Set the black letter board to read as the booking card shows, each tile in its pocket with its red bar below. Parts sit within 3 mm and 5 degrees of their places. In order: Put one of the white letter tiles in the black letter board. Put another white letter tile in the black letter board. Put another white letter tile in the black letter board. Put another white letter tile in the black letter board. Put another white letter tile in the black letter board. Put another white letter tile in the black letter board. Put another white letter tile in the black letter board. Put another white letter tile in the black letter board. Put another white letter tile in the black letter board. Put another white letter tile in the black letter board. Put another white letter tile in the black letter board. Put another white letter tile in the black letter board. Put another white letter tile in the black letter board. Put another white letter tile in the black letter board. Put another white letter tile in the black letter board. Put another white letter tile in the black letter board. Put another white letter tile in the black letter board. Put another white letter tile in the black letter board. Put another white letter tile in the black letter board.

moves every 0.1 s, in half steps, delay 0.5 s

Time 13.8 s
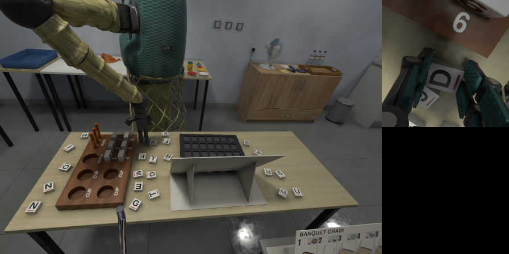C536 R446662444501600500472500596041e393510393

R618496483500506498500
R620498483500506498500e588502513
R620498481500506498500e578508513
R618498479500506500500e576512515
R618500481500508498500e572516515
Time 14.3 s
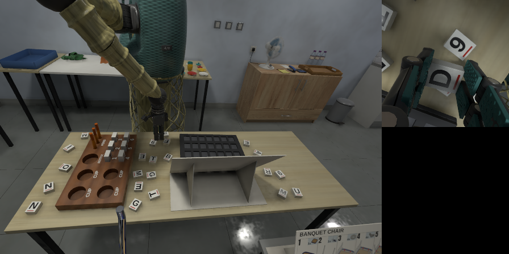C536 R474653439499600500477500597041e419497395

R620500481500508498500e568520515
R620500481500506498500e564528515
R618500481498506498500e562528517
R614502483498506498500e564536519
R608504483500506500500e560536519
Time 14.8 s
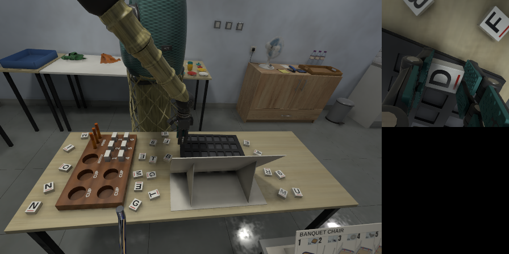C536 R504652435499600501482499598041e438498398

R598506485500504498500e550534517
R584512485498504498500e546536517
R566518489498504498500e538534514
R550520493e532534512
R528524494
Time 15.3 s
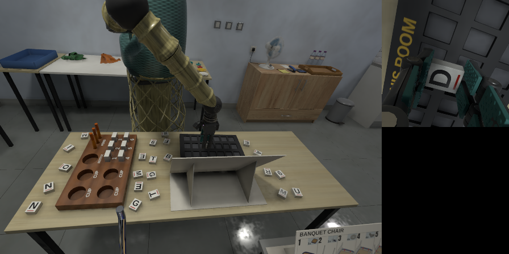C536 R535653430500600501488499599041e456506402

R510526498
R500518500
hold
R500498498500502500500
hold
